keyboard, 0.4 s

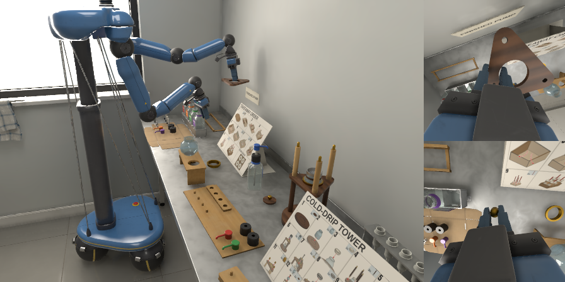R -31 631 1834, 27 95 16, 52 0 -85, 19. L 146 425 1953, 20 98 -4, -19 0 -98, 27. Base. Camera 824, 0 40 92, 100 -1 0

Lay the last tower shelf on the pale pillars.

R> x18 L> x27 B 1 -28 0.0
